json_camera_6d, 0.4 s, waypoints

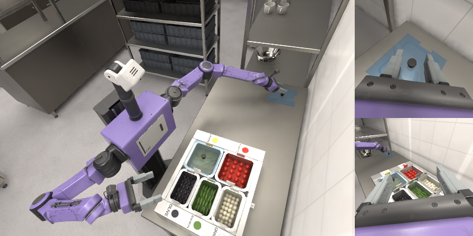R -83 245 718, 93 -27 25, 37 55 -75, 94. L 694 -195 1323, 90 24 36, 5 77 -64, 48. Base. Camera 1072, -15 -62 -77
{"right": {"position": [-0.083, 0.245, 0.718], "rotation": [-0.070, -0.791, -0.607, 0.365, 0.546, -0.754], "gripper": 0.094}, "left": {"position": [0.694, -0.195, 1.323], "rotation": [0.426, -0.593, -0.684, 0.050, 0.770, -0.636], "gripper": 0.048}, "base": [0.000, 0.000, 0.000]}

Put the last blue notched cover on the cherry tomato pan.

{"right": {"position": [-0.083, 0.245, 0.718], "rotation": [-0.070, -0.791, -0.607, 0.365, 0.546, -0.754], "gripper": 0.094}, "left": {"position": [0.711, -0.168, 1.354], "rotation": [0.426, -0.589, -0.687, 0.042, 0.771, -0.635], "gripper": 0.048}, "base": [0.000, 0.000, -0.001]}
